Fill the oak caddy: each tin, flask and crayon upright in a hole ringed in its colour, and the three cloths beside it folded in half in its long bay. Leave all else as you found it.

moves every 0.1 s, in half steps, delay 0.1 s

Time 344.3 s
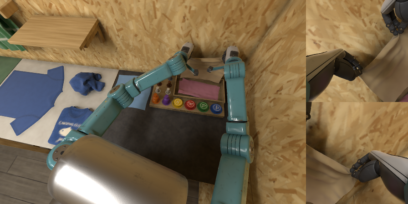C561 R587637388519586547532450580000t516543623i527549625m504549624e569632277 L540637397519587546468550420000t516456622i524447625m505448623e457633334

hold
hold
hold
hold
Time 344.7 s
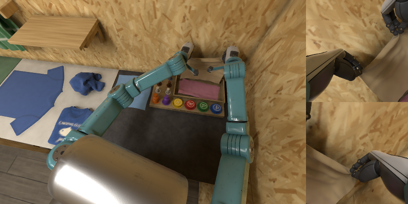C561 R587637388519586547532450580000t516543623i527549625m504549624e569632277 L540637397519587546468550420000t516456622i524447625m505448623e457633334

hold
hold
hold
hold
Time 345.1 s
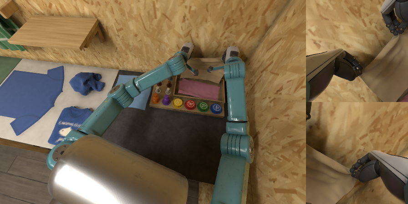C561 R587637388519586547532450580000t516543623i527549625m504549624e569632277 L540637397519587546468550420000t516456622i524447625m505448623e457633334

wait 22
R500502500 L500502500
R502508501 L500508500499500502500
R501516503497500501500 L499514502
R501518503 L501516503
R499518502 L499516502
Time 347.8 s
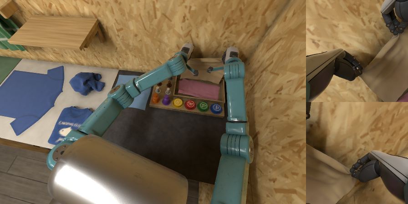C561 R588639388518587546532451581000t516543623i527549625m504549624e569633278 L540639397518587546468550419000t516456622i524447625m505448623e457634333

R500518500 L501518498499500502500
R500518500497500501500 L501518498497500501500
R500516496 L499516497497502501500
R498516492496502502500 L497516493497502501500
